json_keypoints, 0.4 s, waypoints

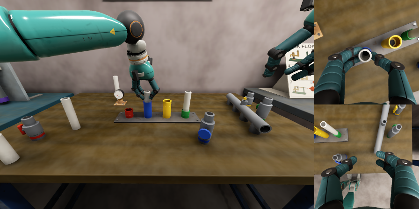R 467 -307 228, 43 1 -91, 1 -100 0, 44, tips 0 -31 145, 12 30 146, -12 30 147. L 614 40 110, 35 -13 -93, -42 -91 -4, 16, tips 0 15 144, 12 -18 146, -12 -17 145. Base. Head 0 25. Camera 197 0 264, 91 0 -42, 0 -100 0
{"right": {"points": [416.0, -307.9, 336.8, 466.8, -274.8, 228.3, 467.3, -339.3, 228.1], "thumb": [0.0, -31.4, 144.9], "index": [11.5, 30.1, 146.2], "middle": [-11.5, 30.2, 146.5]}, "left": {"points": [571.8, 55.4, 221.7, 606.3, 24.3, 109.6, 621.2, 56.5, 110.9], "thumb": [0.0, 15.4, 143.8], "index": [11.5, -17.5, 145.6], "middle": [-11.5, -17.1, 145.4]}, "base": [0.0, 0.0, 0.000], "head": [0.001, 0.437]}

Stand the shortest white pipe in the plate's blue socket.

{"right": {"points": [417.7, -307.9, 337.7, 468.5, -274.9, 229.2, 469.1, -339.3, 229.0], "thumb": [0.0, -31.5, 144.8], "index": [11.5, 30.2, 146.1], "middle": [-11.5, 30.4, 146.5]}, "left": {"points": [573.3, 56.2, 221.1, 605.1, 23.1, 108.4, 622.2, 60.2, 109.7], "thumb": [0.0, 18.9, 144.3], "index": [11.5, -20.7, 146.0], "middle": [-11.5, -20.2, 145.7]}}
